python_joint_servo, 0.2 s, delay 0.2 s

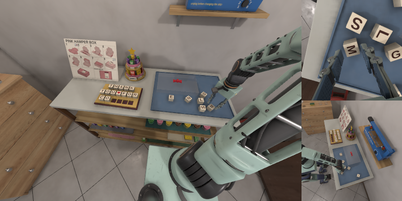R joints 47 21 22 118 -15 40 -144, 407 -216 893, 4 -6 -100, 79 62 0, 43. Torso joints 304. Base. Camera -7 144 1431, 59 7 -81, 12 -99 0
arm.servo_j([0.828, 0.366, 0.380, 2.051, -0.258, 0.701, -2.515])
arm.gripper.move(0.043)
torso.move(0.304)
base.move(0.000, 0.000, 0.000)

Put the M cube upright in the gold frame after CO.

arm.servo_j([0.811, 0.408, 0.362, 2.062, -0.288, 0.651, -2.490])
